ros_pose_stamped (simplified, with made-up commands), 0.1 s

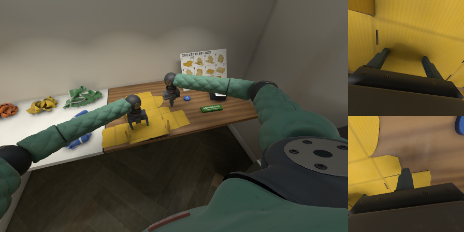R 794 -380 49, -1 0 -100, -16 -99 0, 0. L 740 -113 15, 0 0 -100, -16 -99 0, 90. Camera 135 -43 717, 60 -33 -73, -48 -88 0
right_pose: {position: {x: 0.7936, y: -0.3798, z: 0.0488}, orientation: {x: -0.997, y: 0.081, z: 0.003, w: 0.000}}
right_gripper: {position: 0.0000}
left_pose: {position: {x: 0.7398, y: -0.1130, z: 0.0148}, orientation: {x: 0.997, y: -0.079, z: 0.001, w: 0.000}}
left_gripper: {position: 0.0902}

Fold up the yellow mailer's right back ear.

right_pose: {position: {x: 0.7965, y: -0.3813, z: 0.0455}, orientation: {x: -0.997, y: 0.080, z: -0.002, w: -0.001}}
right_gripper: {position: 0.0003}
left_pose: {position: {x: 0.7381, y: -0.1120, z: 0.0052}, orientation: {x: 0.997, y: -0.082, z: 0.000, w: 0.000}}
left_gripper: {position: 0.0904}
